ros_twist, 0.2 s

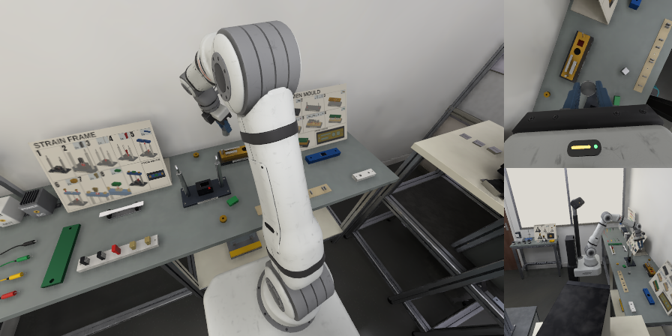R 620 13 274, 16 -34 -93, -89 -45 1, 29. Base. Camera -2 124 734, 63 -22 -75, -33 -94 0

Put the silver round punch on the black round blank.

twist: {linear: {x: 0.134, y: -0.141, z: -0.181}, angular: {x: -0.02, y: 0.00, z: -0.65}}
gripper: {position: 0.000}
cmd_vel: {linear: {x: 0.000, y: 0.000}, angular: {z: 0.00}}
